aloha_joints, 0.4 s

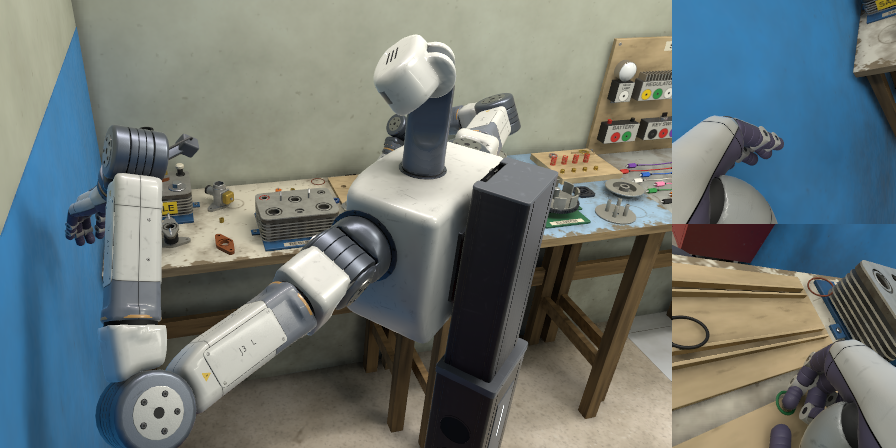R joints 94 83 -118 77 135 -75 -110, 406 -509 8, 0 1 -100, 0 100 1, 6, tips 17 32 106, 18 61 107, 6 44 74, -10 40 66, -22 39 60. L joints 24 81 27 127 92 -106 32, 366 389 339, 0 0 -100, -100 4 0, 96, tips 15 12 123, 21 -106 124, 4 -106 125, -13 -107 122, -28 -104 102. Torso joints 654. Base. Camera -361 863 879, 48 -71 -52, -82 -58 3
[0.424, 1.411, 0.472, 2.210, 1.614, -1.845, 0.562, 1.00, 0.015, 0.012, 0.123, 0.021, -0.106, 0.124, 0.004, -0.106, 0.125, -0.013, -0.107, 0.122, -0.028, -0.104, 0.102, 1.634, 1.443, -2.061, 1.349, 2.352, -1.311, -1.923, 0.06, 0.017, 0.032, 0.106, 0.018, 0.061, 0.107, 0.006, 0.044, 0.074, -0.010, 0.040, 0.066, -0.022, 0.039, 0.060, 0.654, 0.000, 0.000, 0.000]

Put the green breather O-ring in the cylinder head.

[0.425, 1.417, 0.466, 2.210, 1.617, -1.838, 0.565, 1.00, 0.015, 0.012, 0.123, 0.021, -0.106, 0.124, 0.004, -0.106, 0.125, -0.013, -0.107, 0.122, -0.028, -0.104, 0.102, 1.631, 1.442, -2.063, 1.346, 2.354, -1.309, -1.925, 0.00, 0.017, 0.037, 0.106, 0.018, 0.057, 0.108, 0.006, 0.044, 0.074, -0.010, 0.040, 0.065, -0.021, 0.039, 0.060, 0.654, 0.000, 0.000, 0.000]
